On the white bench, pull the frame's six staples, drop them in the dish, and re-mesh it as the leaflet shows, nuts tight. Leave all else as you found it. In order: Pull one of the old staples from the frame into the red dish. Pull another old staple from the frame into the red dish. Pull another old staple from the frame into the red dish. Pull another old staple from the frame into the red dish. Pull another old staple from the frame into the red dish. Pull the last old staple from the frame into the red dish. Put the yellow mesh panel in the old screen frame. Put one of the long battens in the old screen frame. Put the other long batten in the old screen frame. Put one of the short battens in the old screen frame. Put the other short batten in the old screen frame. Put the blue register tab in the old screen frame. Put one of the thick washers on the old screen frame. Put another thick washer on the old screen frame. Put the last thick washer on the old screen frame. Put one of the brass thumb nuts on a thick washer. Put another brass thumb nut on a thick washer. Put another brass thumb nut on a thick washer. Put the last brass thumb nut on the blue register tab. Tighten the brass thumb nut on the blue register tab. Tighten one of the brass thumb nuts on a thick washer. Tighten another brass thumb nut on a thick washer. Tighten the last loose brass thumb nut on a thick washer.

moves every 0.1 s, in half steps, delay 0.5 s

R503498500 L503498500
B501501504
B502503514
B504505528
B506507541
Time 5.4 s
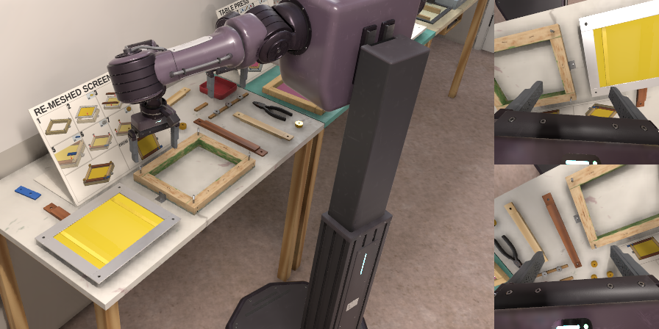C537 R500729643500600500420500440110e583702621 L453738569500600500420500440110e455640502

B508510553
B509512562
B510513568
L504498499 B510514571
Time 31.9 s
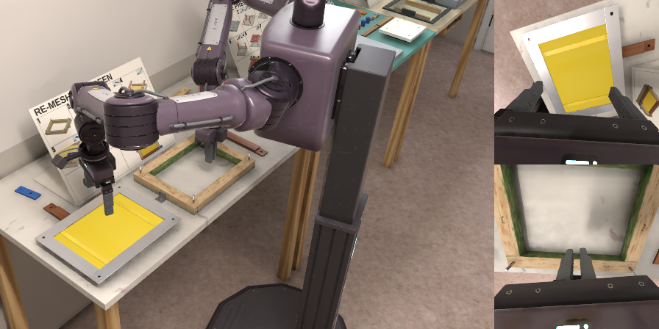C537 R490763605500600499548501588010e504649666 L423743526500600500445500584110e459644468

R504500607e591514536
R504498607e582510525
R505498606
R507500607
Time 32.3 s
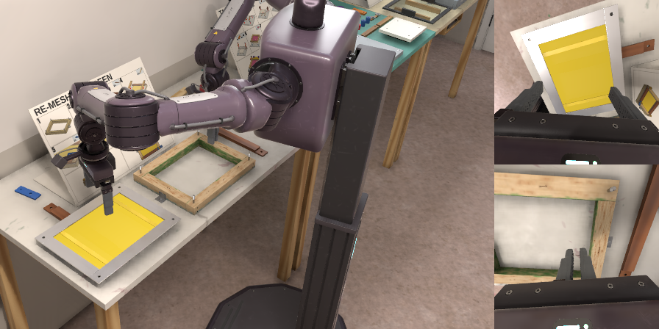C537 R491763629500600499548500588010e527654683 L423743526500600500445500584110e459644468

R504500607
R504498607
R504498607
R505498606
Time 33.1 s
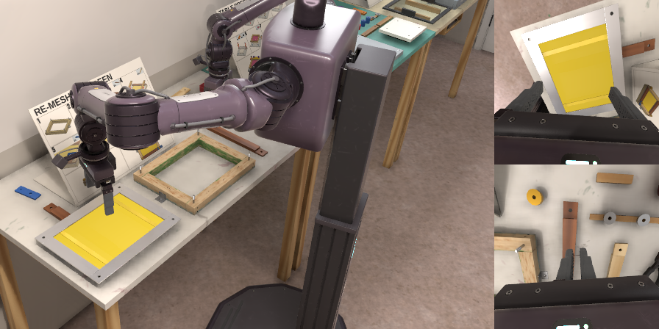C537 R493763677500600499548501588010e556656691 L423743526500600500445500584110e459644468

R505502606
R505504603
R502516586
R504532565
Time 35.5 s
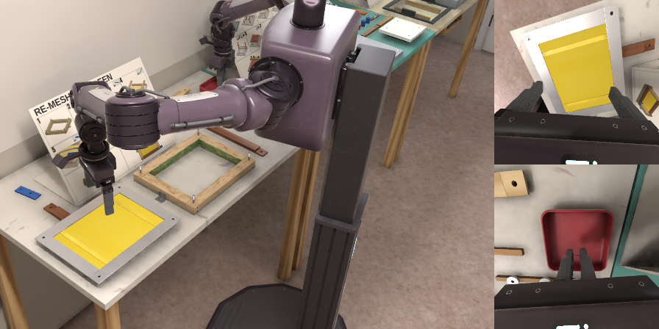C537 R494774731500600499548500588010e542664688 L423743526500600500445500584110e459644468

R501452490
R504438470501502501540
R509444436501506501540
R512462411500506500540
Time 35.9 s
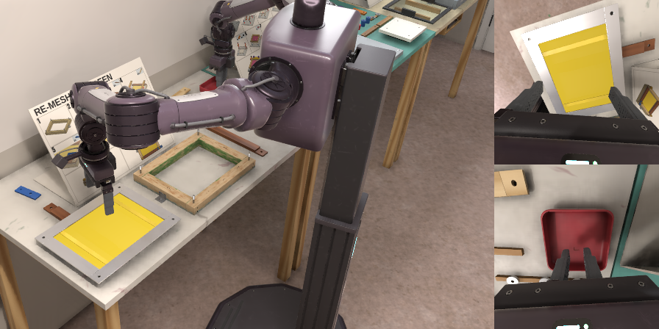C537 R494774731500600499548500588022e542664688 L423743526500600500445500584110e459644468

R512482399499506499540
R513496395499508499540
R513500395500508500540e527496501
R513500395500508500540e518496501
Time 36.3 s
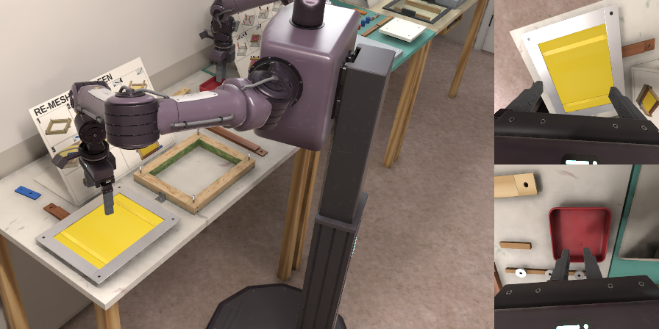C537 R495765727499600500549500587022e552657690 L423743526500600500445500584110e459644468

R514498394499508501536e511502500
R514498394497508500500e504502501
R513498395499508499500
R513498395500508500500
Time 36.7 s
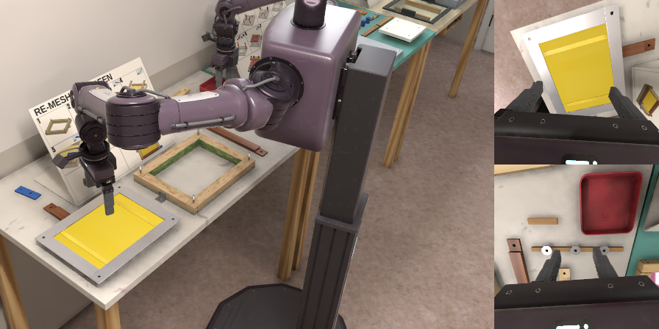C537 R497761705500600500554500584067e562656691 L423743526500600500445500584110e459644468

R513498395500508500500
R514500394499508499500
R514500394497508500500
R513498395499506501500e445500499
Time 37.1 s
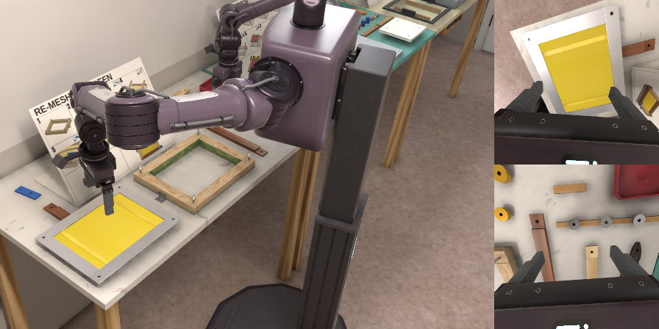C537 R500761681500600500559500581110e564657690 L424743526500600500445500584110e459644468

R513498395500506500500
R513498395500508500500
R513498395500508500500
R514498397500508500500
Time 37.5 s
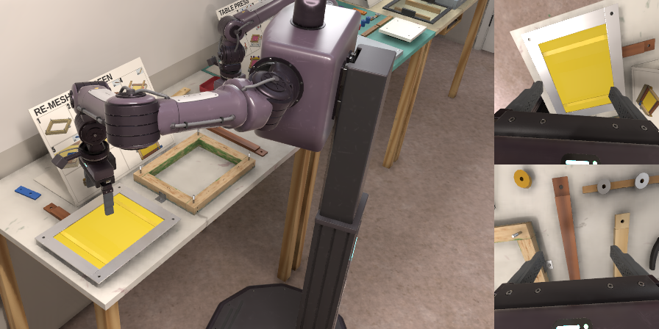C537 R503761658500600500564500577110e559658691 L423743526500600500445500584110e459644468

R514500397499508499500
R514500397499508499500
R514498397500508500500e389524433
R512498408499508501500e402510426
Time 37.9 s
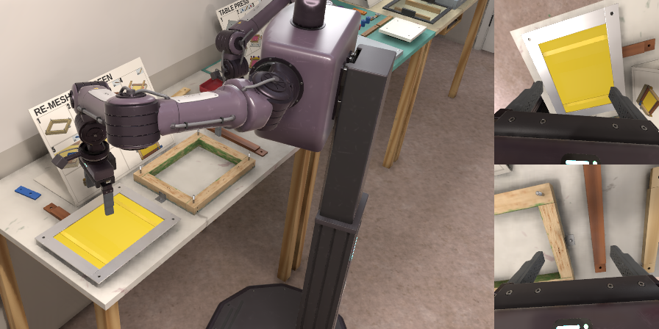C537 R505761635499600500568500573110e541660688 L423743526500600500445500584110e459644468

R510498426500506500500e419498432
R508498455500504500500e450496454
R504500482e481498485
hold
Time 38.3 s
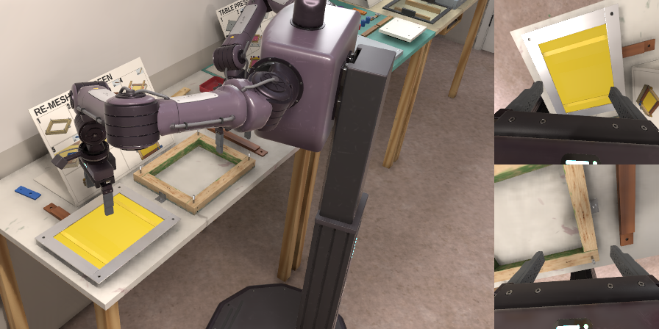C537 R508761612500600500572500569110e517666677 L423743526500600500445500584110e459644468

hold
hold
R503498500
R503502500
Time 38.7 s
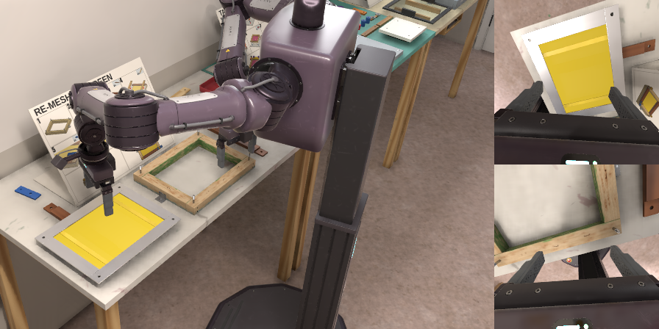C537 R509761598500600501575500566110e505666666 L423743525500600500445500584110e459644468

R501520501
R500538506501500499500
R501544507503498497500
R500540506
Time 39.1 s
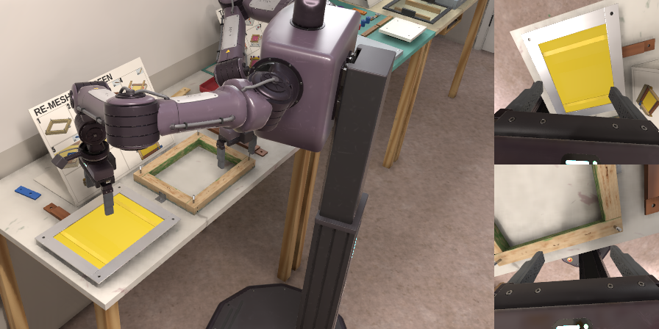C537 R509761598500600500575500566110e505666666 L423743526500600500445500584110e459644468

R501534504
R504526504500500500500
R510516510501500499500
R517506514504500496500
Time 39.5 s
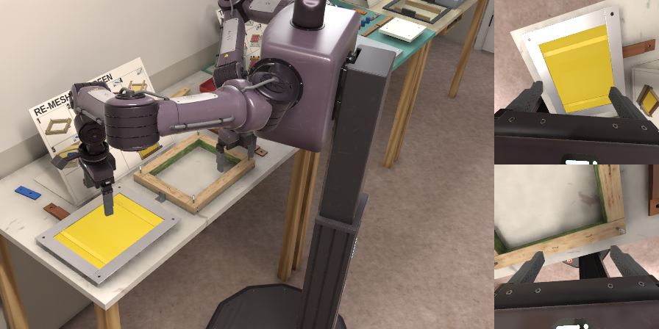C537 R509766598501600501575499566110e505670665 L423743526500600500445500584110e459644468

R523504520506500494500
R530506527508500491500
R534506531510500490500
R537508536510498487500
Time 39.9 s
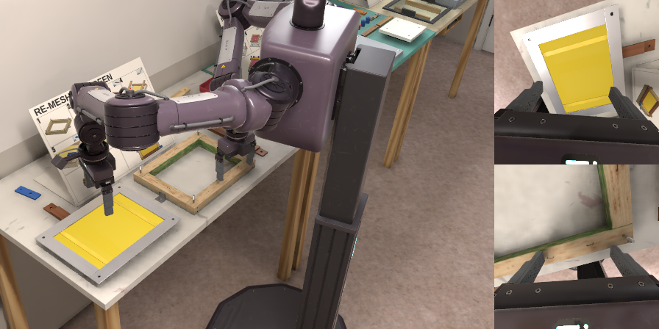C537 R509773599502600502574497567110e506673665 L423743526500600500445500584110e459644468

R536508538507494487500
R536508538504492484500
R536506538503492480500
R536506538500490477500
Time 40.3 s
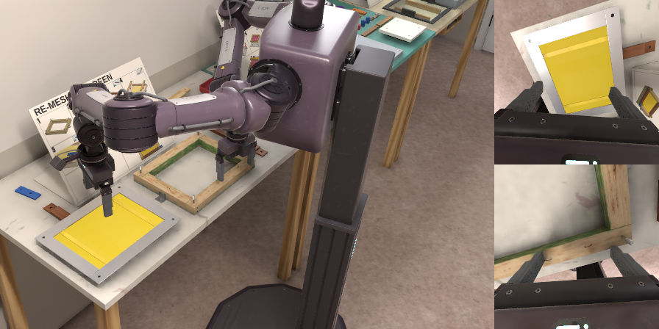C537 R509773600502600503575496566110e506673666 L423744525500600500445500584110e459644468

R534506539498488476500
R534506539498488476500
R534506536500490475500e497494500
R532506534498490476500e493492496
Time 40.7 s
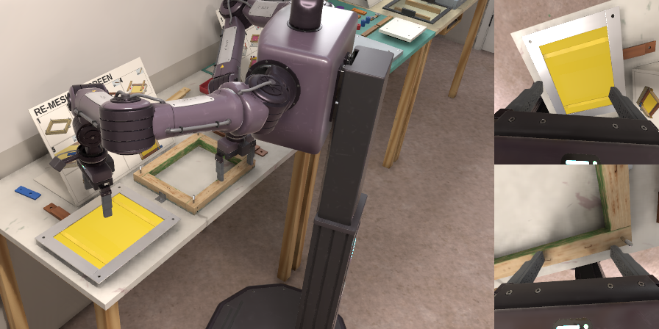C537 R509773600505600500573497568110e509672669 L423743525500600500445500584110e458644468

R527506527501492484500
R520506517506494491500
R509504506504496496500
R500500494503496500500
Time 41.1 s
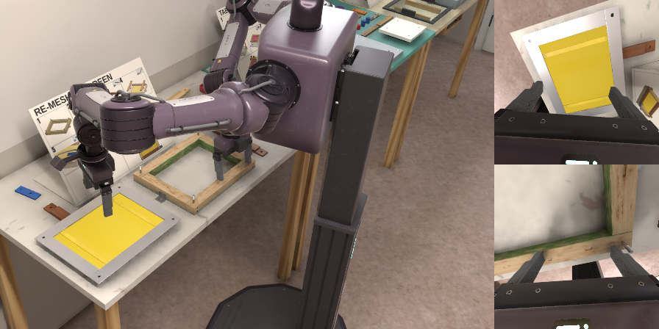C537 R508773601514599491569497572110e513670673 L423743525500600500445500584110e458644468

R499490493503498503500
R497480492506500506460
R488474480513504513460
R478474465516506518460
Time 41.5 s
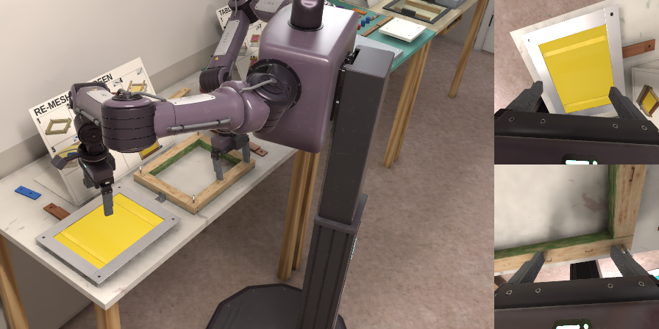C537 R508773601518598487567498574110e513670673 L423743526500600500445500584110e458644468

R475482456516506518500
R477492458512506517460
R488498475507504510460
R499500493501500504460
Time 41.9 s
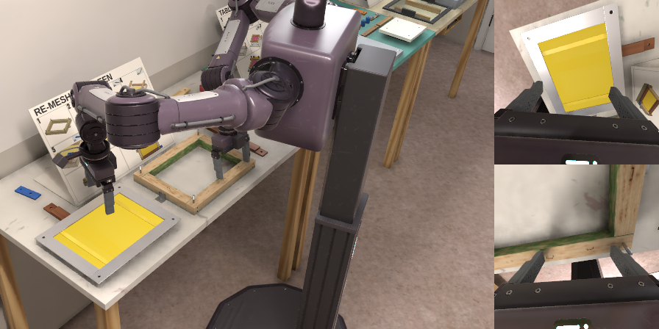C537 R507771599513599490567499574110e509669670 L424743526500600500445500584110e459644468

R503500503499500501460
R503500503500500500460
R503498500500500500460
hold
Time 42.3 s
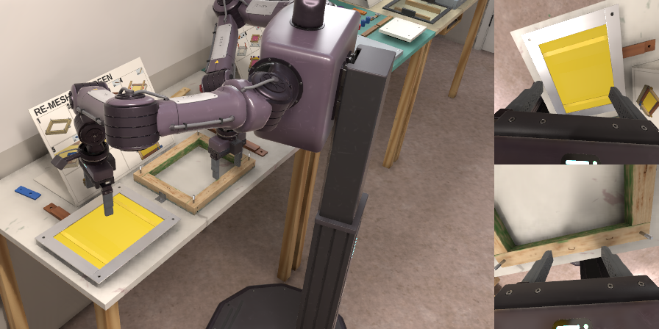C537 R501767590500600500570500571070e499670658 L423743525500600500445500584110e459644468

hold
R501500501500500500460
R503500503500500500471
hold
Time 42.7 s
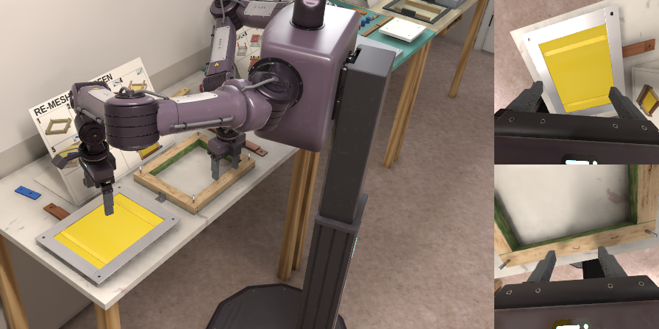C537 R501768590500600500570500571070e499670658 L423743526500600500445500584110e459644468

hold
R503502500
R503512500
R501524501
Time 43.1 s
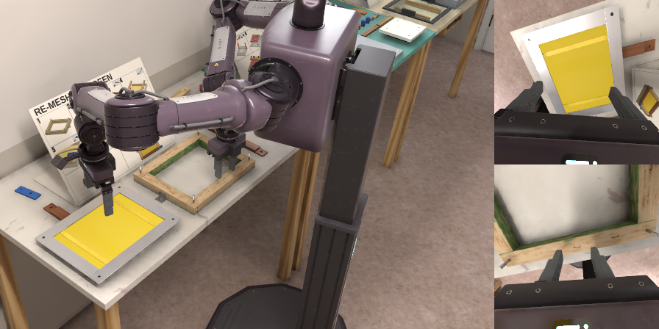C537 R501768590500600500570500571031e499670658 L423743526500600500445500584110e459644468

R501528501
R503524500
R503514503
hold
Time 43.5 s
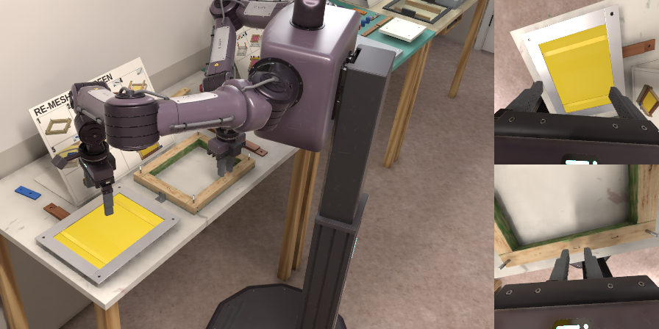C537 R501768590500600500570500571024e499671658 L423743526500600500445500584110e459644468

hold
R503498500500500500476
hold
R501500499
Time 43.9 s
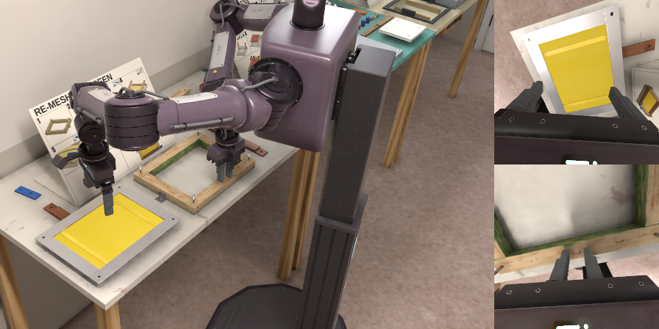C537 R501774590500600500570500571024e500674657 L423743526500600500445500584110e459644468

hold
hold
hold
hold
R501496501
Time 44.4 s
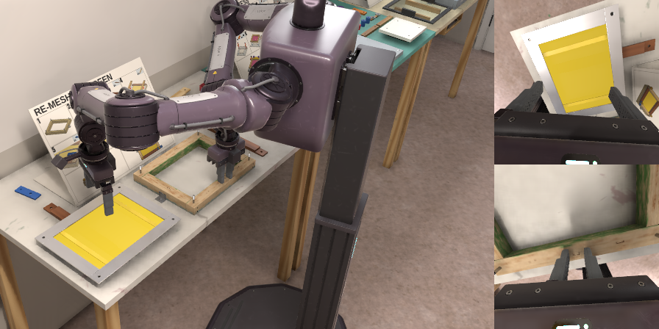C537 R501774590500600500570500571014e500674657 L423743526500600500445500584110e459644468

R501492501
R501486501
R501478501
R501470501e494476503
R504468504
R503462517
R502460538
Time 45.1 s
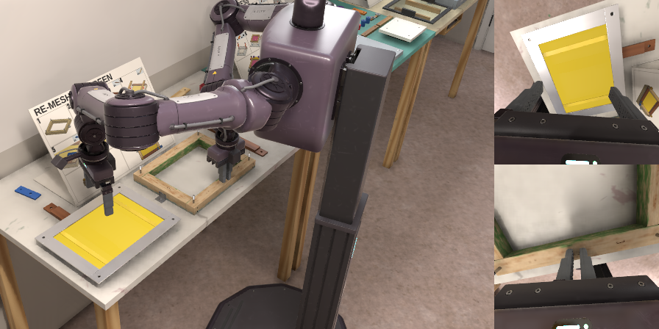C537 R501774590500600500570500571010e500674657 L423743526500600500445500584110e459644468

R499476569
R498492596
R498498608
R497500606
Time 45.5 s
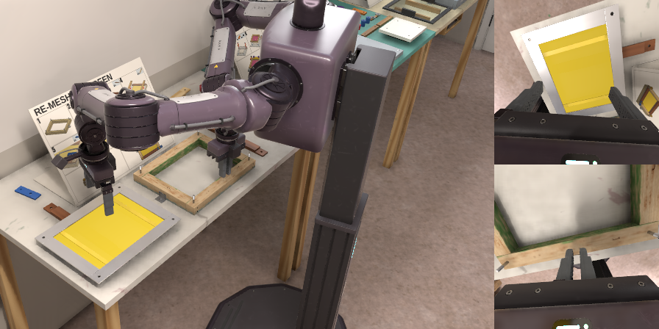C537 R501767590500600500570500571010e500668659 L423743526500600500445500584110e459644468

R497500606e594472561
R497500606e591470550
R496500605
R496500605
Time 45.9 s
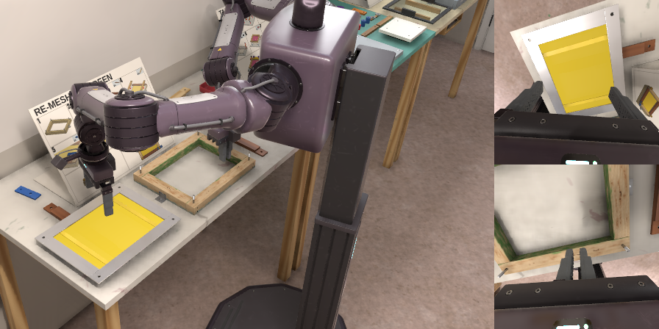C537 R500763607500600500570500571010e515662676 L423743526500600500445500584110e459644468

R496498608
R496498608
R497500606e565506508
R497500606
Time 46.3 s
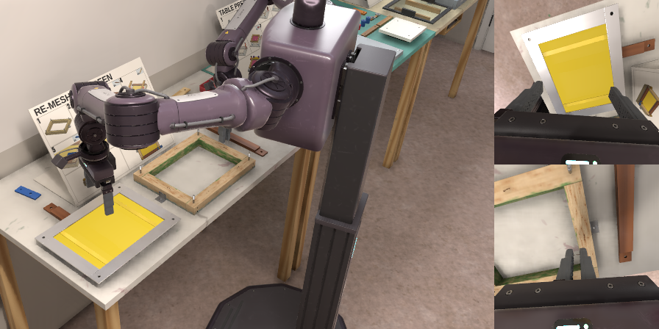C537 R499763631500600500570500571010e536657687 L423743526500600500445500584110e459644468

R497500606
R494498603
R496498605
R496498605
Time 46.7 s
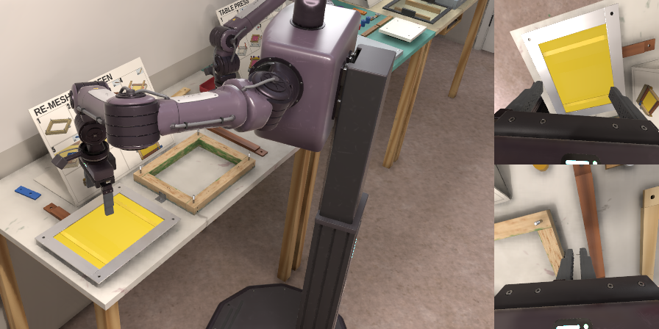C537 R498763655500600500570500571010e554656690 L423743526500600500445500584110e459644468

R496498605
R496498605
R496498605e472494500
R497498603
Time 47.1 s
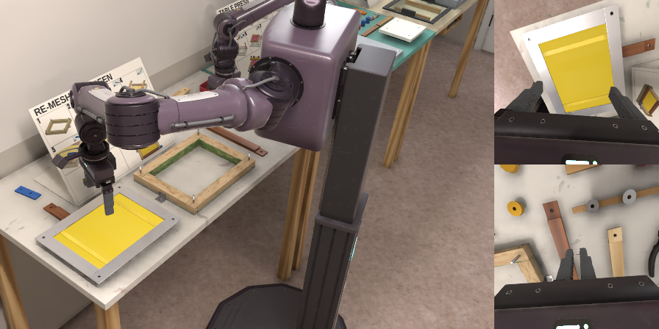C537 R497763679500600500570500571010e561656691 L423743526500600500445500584110e459644468

R494500603
R497506600
R497518583
R498532562
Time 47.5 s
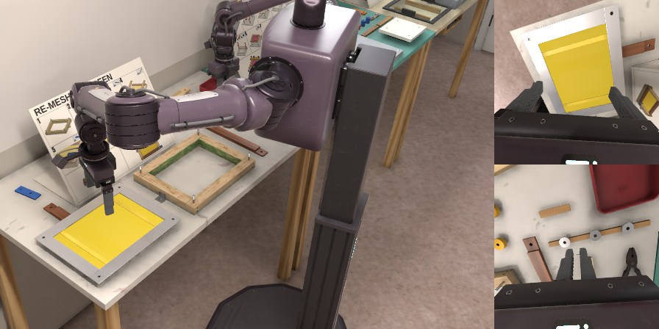C537 R496763703500600499570500571010e558656691 L423743526500600500445500584110e459644468

R500542534
R502544510
R503526500
R503506497
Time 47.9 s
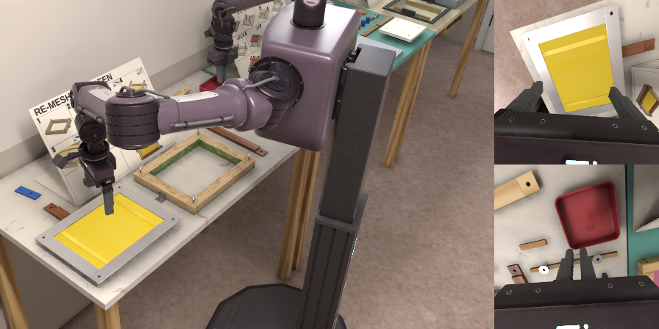C537 R494764726500600499570501571010e547658690 L423743526500600500445500584110e459644468

hold
hold
R500498497500500500512
hold
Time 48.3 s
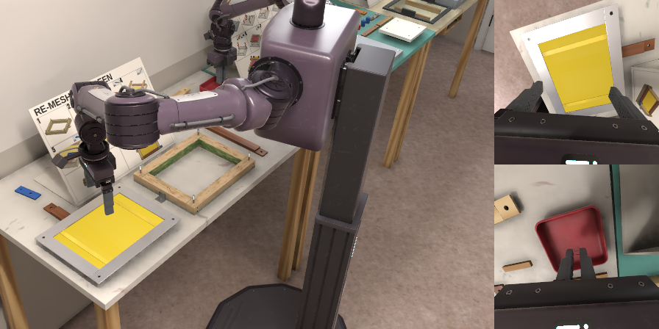C537 R494774733500600500570500571010e541664688 L423743526500600500445500584110e459644468

hold
hold
R503492497
R507466496
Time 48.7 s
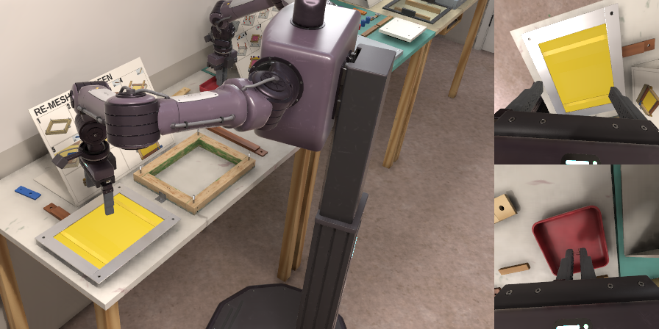C537 R494774733500600500570500571010e541664688 L424743526500600500445500584110e459644468

R514440489500498500540
R541440470500498500540
R566454447500496500540
R573474428500492500540
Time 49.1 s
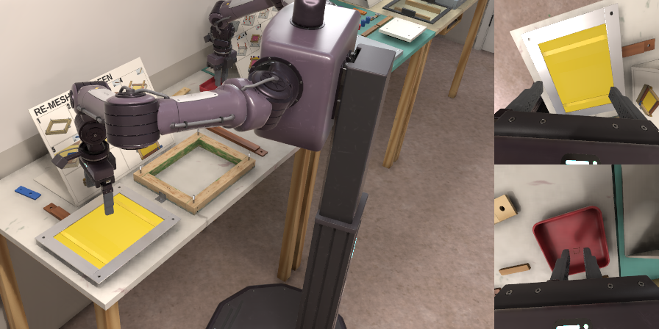C537 R494774733500600500570500571022e541664688 L423743526500600500445500584110e459644468

R560492416500492500540
R527498404500492500531
R495498397499492499500
R471500396499494499500
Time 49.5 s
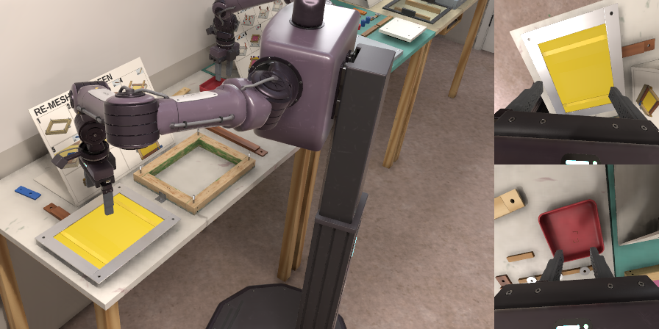C537 R500763728500600500569500572058e558657691 L423743526500600500445500584110e459644468

R458500397497494500500
R451498402499494501500
R451498404500494500500
R449496406500494500500e426496504
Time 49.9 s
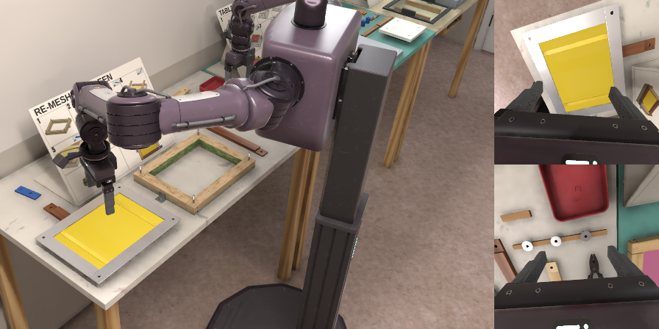C537 R509761709500600501565500576110e572657690 L424743526500600500445500584110e459644468

R448498404500494500500e421498498
R447498406499494501500e416500494
R447498406499494501500
R445496407500494500500
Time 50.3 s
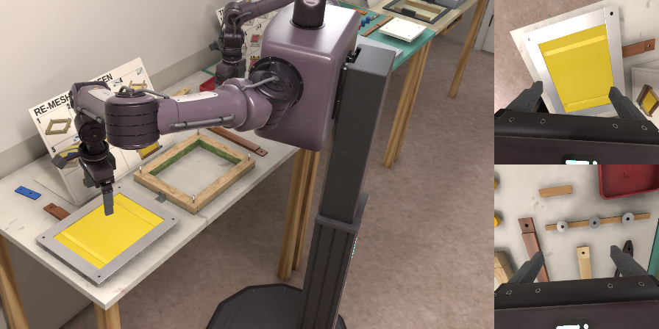C537 R499761687500600500561500579110e563657691 L423743526500600500445500584110e459644468

R448498404500494500500
R449498406500494500500
R448498407500494500500e408506460
R447498406499494501500e408504452
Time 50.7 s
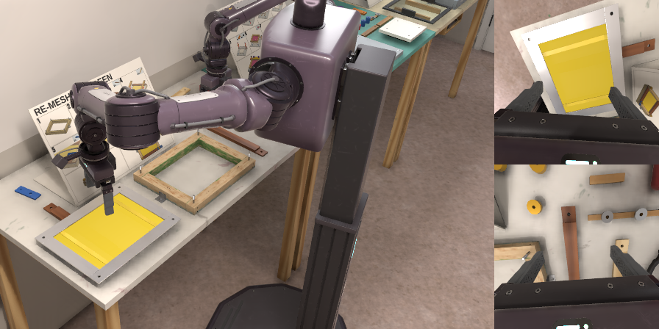C537 R487761666500600500557500582110e546657689 L423743526500600500445500584110e459644468

R447498406499494501500
R448498407500494500500
R452498411500494500500
R460498427
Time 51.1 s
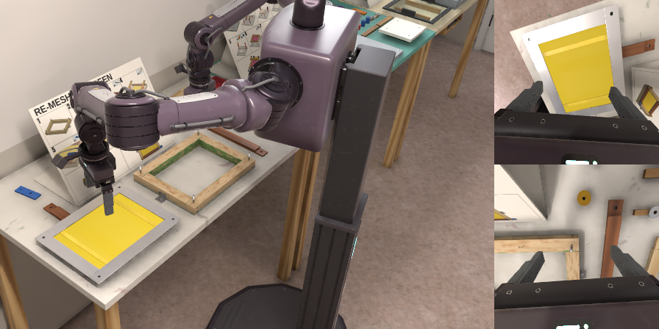C537 R475761645500600500554499584110e526658683 L423743526500600500445500584110e459644468

R470498445499496501500
R486498472
hold
hold
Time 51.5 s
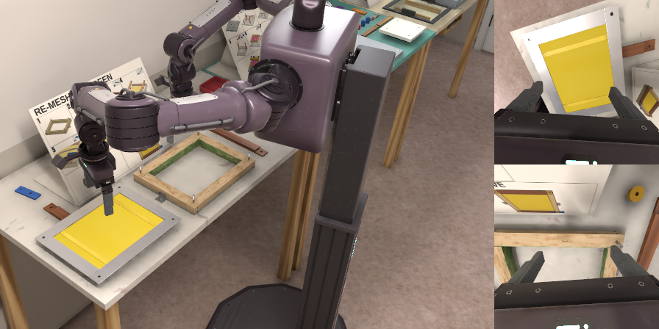C537 R463761624500600500550500587110e508660670 L423743526500600500445500584110e459644468

hold
hold
hold
R501500501
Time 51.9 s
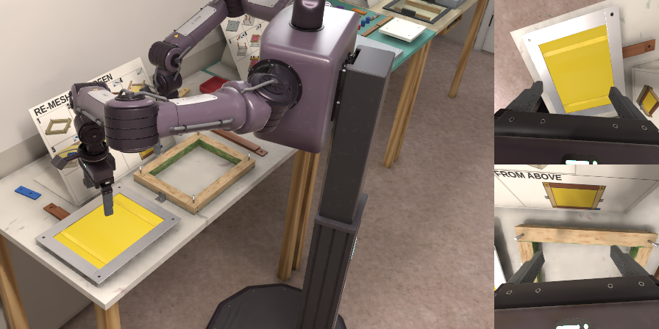C537 R457761614500600500548500588110e502661664 L423743526500600500445500584110e459644468

R503500503
R504500504
hold
hold
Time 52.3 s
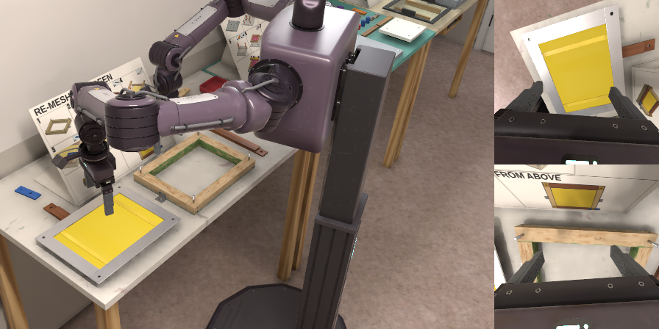C537 R457761614500600500548500588110e503661664 L423743526500600500445500584110e459644468

hold
R501518499499504501500
R501538499499508501500
R503544500499508501500
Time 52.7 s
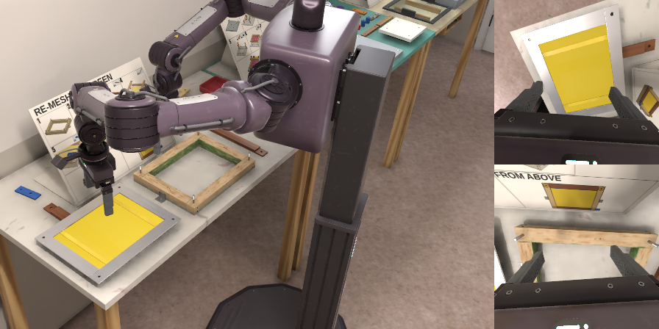C537 R457761615500600500548500588110e503661664 L423743526500600500445500584110e459644468

R501540501499506501500
R503534500499504501500
R501526499499502501500
R497514492496500501500
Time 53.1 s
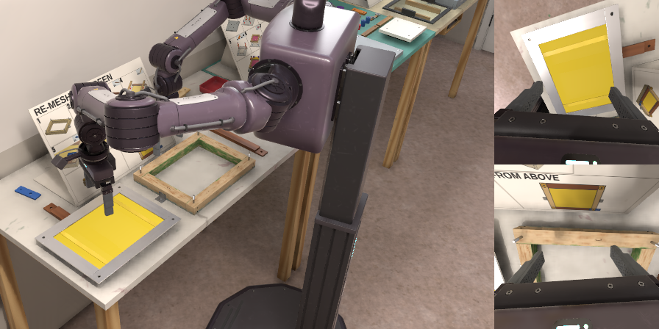C537 R457765614499600499550501586110e503664664 L423743526500600500445500584110e459644468

R493506485494500503500
R488504475492500506500
R487506468489498506500
R483506461486498509500e497504494
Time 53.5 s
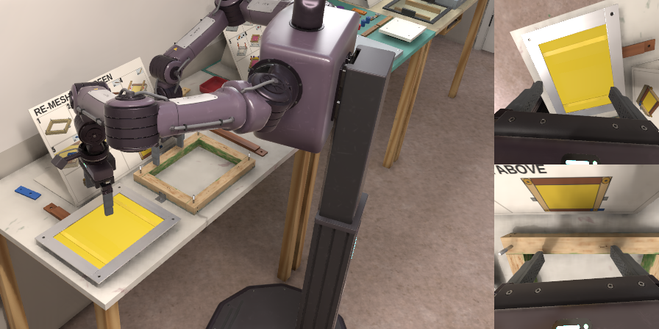C537 R457773614499600498553502585110e502669663 L423743526500600500445500584110e459644468

R481506456e500504497
R481506456486496511500
R483506455487494516500
R484504454489492520500
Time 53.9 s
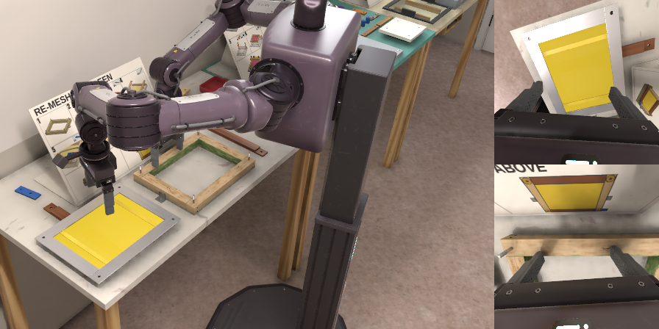C537 R456774614499600498554503584110e502669662 L424743527500600500445500584110e459644468

R485504455490488524500
R487504453492488526500
R487504453492488526500
R485504455492488526500
